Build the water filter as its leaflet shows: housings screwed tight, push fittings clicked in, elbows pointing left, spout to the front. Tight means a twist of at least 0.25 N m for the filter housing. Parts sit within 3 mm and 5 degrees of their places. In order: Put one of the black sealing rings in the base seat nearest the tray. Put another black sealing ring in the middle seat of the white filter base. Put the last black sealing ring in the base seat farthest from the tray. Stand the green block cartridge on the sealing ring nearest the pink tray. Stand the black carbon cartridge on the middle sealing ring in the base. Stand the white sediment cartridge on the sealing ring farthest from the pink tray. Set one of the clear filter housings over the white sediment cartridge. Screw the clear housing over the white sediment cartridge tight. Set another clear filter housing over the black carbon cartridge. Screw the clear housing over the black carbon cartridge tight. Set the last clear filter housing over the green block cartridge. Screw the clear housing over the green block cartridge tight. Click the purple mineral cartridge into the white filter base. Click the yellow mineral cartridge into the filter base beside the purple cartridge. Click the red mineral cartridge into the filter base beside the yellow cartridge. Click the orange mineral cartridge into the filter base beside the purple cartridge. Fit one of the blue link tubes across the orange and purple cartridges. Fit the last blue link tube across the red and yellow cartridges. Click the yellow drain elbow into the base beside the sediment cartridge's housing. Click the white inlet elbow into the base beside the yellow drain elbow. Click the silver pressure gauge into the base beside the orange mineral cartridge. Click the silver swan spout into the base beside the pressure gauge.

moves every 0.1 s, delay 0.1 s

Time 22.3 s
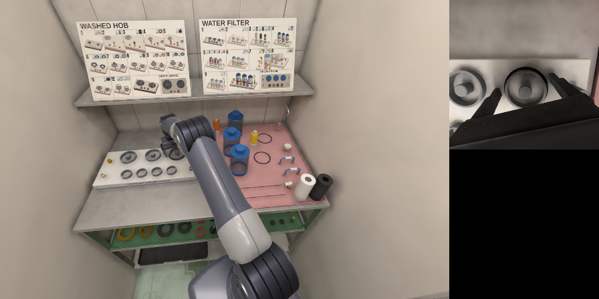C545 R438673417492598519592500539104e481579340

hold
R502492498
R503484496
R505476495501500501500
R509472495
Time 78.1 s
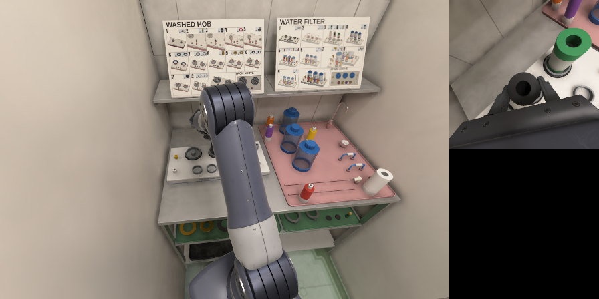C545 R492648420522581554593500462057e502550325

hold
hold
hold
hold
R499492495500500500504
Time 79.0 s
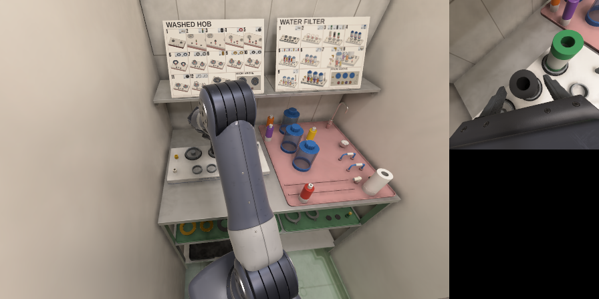C545 R491643417522581554593500462080e503547321

R505479484
R520478482499500501500
R535479481498500501500
R546483481497500501500
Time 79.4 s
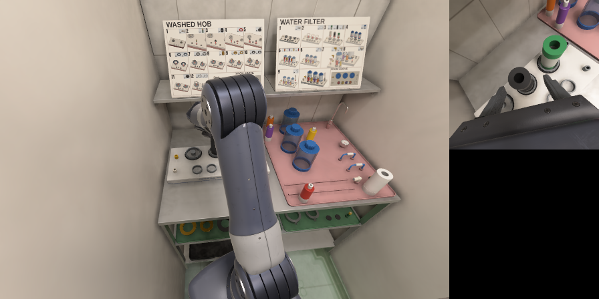C545 R496633409521582553593501462080e509538310

R550488482497500501500
R553492483497500501500
R553496483497501501500
R552499484497501501500
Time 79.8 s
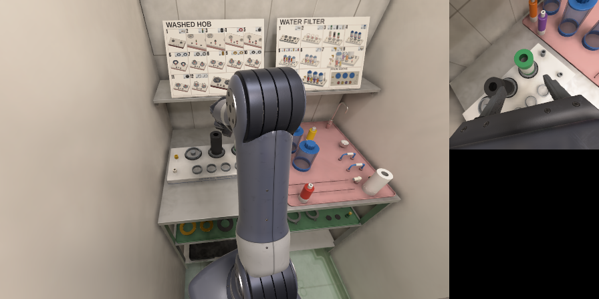C545 R515629403520584550593501463080e516534303

R552500485498500501500
R553502485497500501500
R553503485497500501500
R552503485497500500500
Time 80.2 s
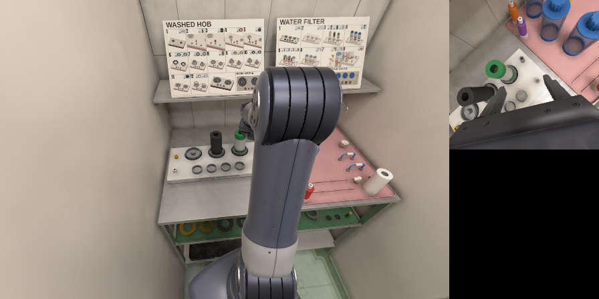C545 R538629396518587547593501462080e524532298

R553502485497500500500
R552502486497500501500
R553502485497501501500
R553502485497501500500
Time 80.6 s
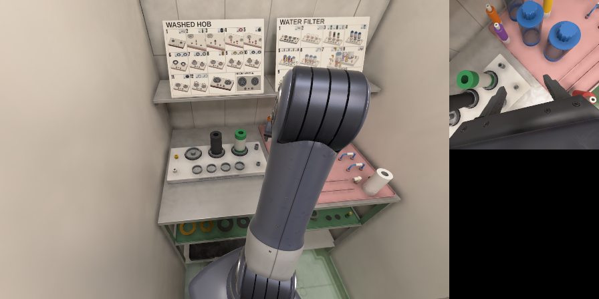C545 R561631389517589543593501462080e531532297

R553501486497500500500
R553502485497500501500
R553502485497500501500
R552503486497500500500
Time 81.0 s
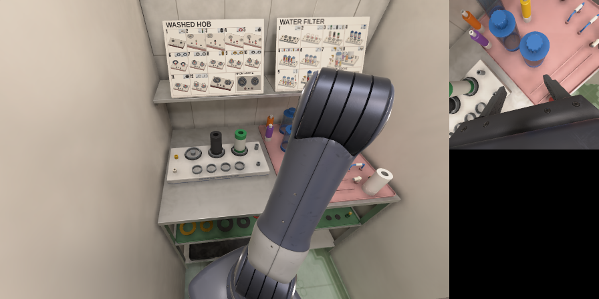C545 R585631383516591539593500462080e540534298

R552502486497500500500
R553502485497500501500
R553503485498501501500
R553504486498501500500
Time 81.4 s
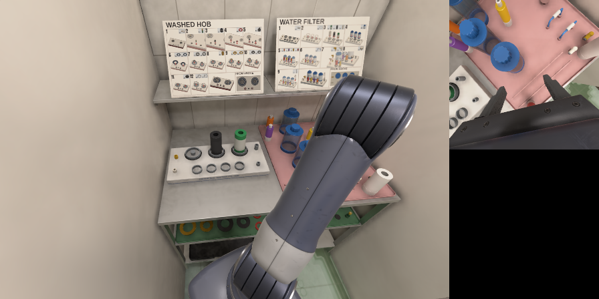C545 R608633376514593535593500462080e551538301

R552503486497500500500
R552503486497500501500
R552504486497500501500
R553504485497500500500
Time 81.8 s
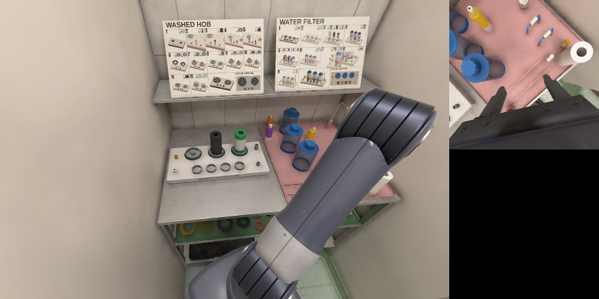C545 R631634370513594531593500462080e564545303

R552504486497501500500
R551506487497501501500
R550508488
R542511490498500500500
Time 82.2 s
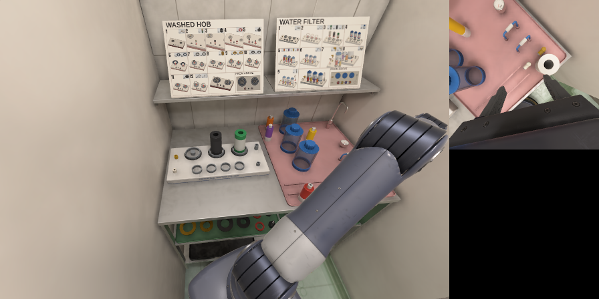C545 R657637363511596526592500462080e583561305

R532513494
R519513498499500500500
R508511500
R502506501
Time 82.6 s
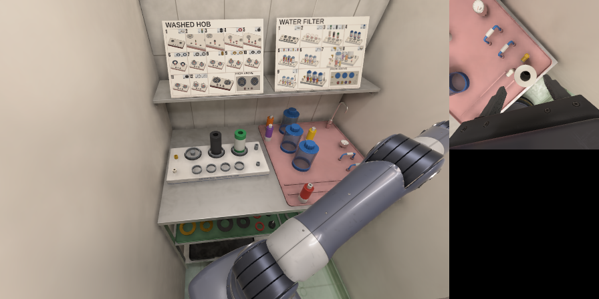C545 R669643361510596524593500462080e591571307

hold
hold
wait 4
R498500500
hold
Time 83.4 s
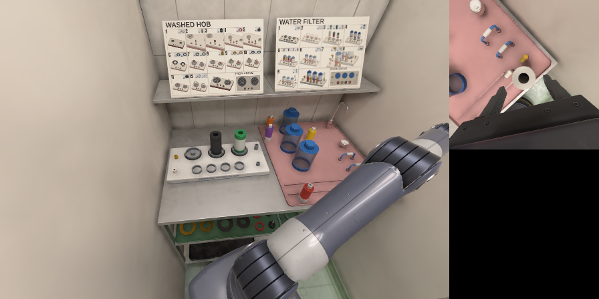C545 R670644361510596524593500462080e591571307

R498499500
hold
R499499500
R499500500
R500508502
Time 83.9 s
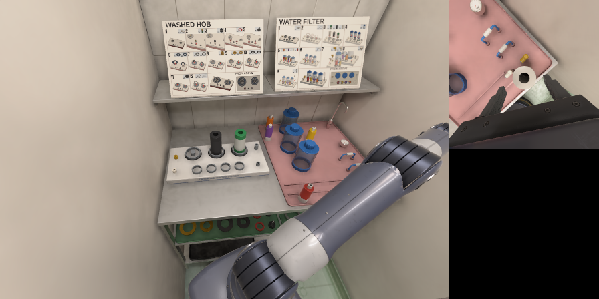C545 R669644361510596524593500462080e591571307

R501516504
R502523505
R502524506
R501520505
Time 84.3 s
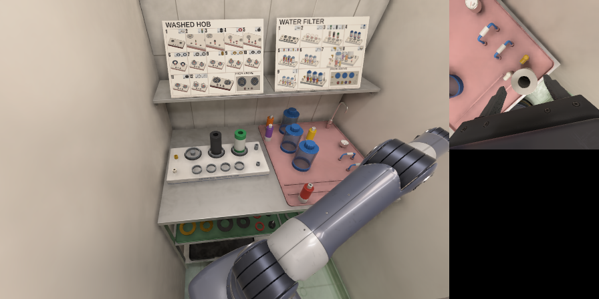C545 R670651363510596524593500462080e592575308

R500513503
R500506502
hold
hold
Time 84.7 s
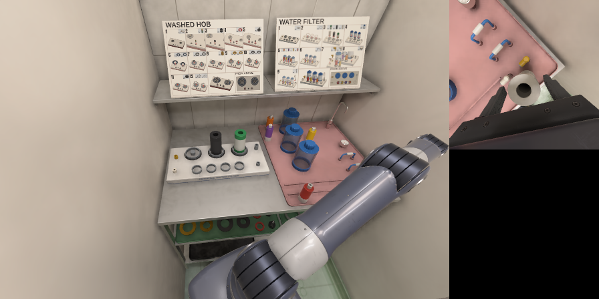C545 R671657364510596524593500462080e594579310

hold
R499499499500500500467
hold
hold
hold
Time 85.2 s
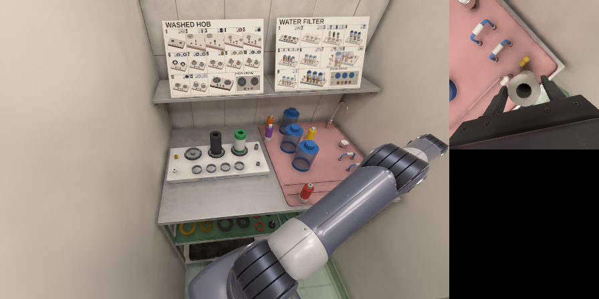C545 R671657364510596524593500462062e594579310

hold
hold
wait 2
R498490499
R496479498
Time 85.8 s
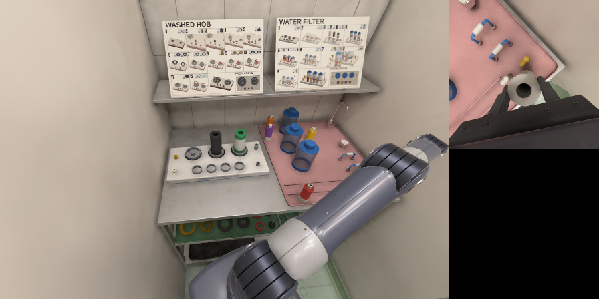C545 R671657364510596524593500462057e593578310

R486472493498500500500
R475470488496500501500
R463471486496500502500
R456475487496500502500
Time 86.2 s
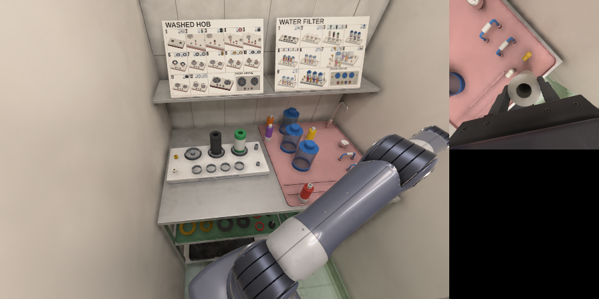C545 R663645361510597521592499462057e585564307

R451478492496500502500
R449482499497500502500
R448485506498500501500
R448488511
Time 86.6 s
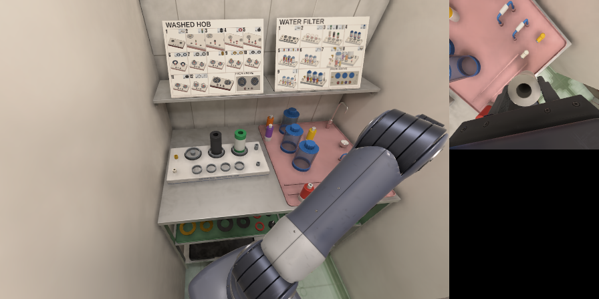C545 R645638359508598517592499462057e574552304

R450490514500500500500
R450491516501500500500
R449492518
R450493517501500500500
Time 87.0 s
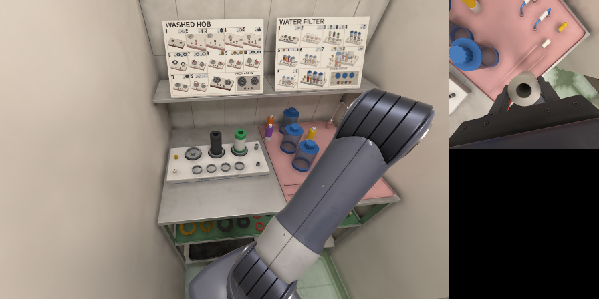C545 R623633365508598517592499462057e560543303

R450494516
R449494515501500500500
R448494514
R448495511
